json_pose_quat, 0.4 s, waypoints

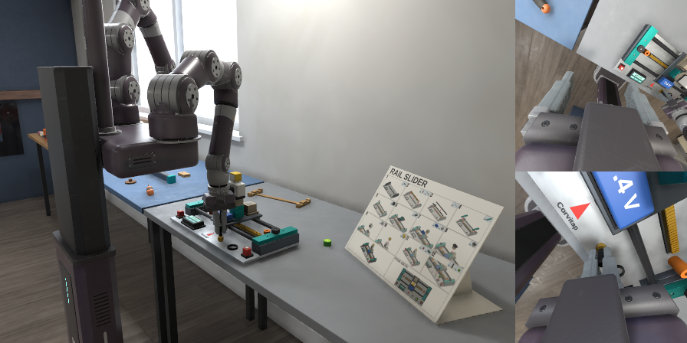R 258 -71 56, 0 0 -100, 95 -32 0, 11. L 303 352 351, 0 0 -100, 34 -94 0, 85. Base. Camera -410 -1140 567, 59 77 -24, 79 -61 -1
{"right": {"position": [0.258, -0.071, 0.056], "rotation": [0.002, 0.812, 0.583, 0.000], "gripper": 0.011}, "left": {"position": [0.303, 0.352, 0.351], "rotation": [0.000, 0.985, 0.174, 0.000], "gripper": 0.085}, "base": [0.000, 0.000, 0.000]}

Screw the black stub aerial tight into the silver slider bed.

{"right": {"position": [0.259, -0.071, 0.056], "rotation": [0.001, 0.976, 0.216, 0.003], "gripper": 0.000}, "left": {"rotation": [0.001, 0.985, 0.174, 0.001]}}
